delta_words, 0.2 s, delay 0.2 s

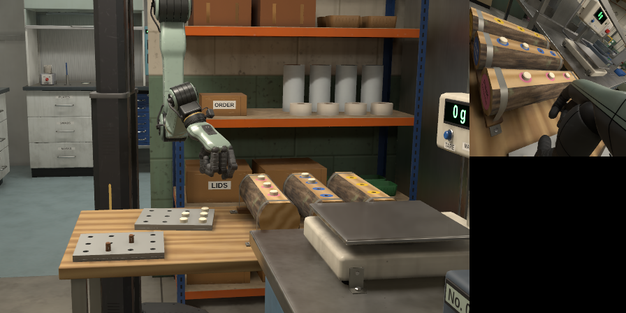R -48 386 1712, 0 100 0, 70 0 -71, 21, tips 22 28 129, 22 84 131, 8 52 89, -13 49 80. Base. Camera 1302, 0 18 98, 100 -1 0

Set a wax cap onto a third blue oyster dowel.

R left 40 down 64 away 5 tipaway 0 open 1t500500500i500500500m500500500r500500500 B500500500
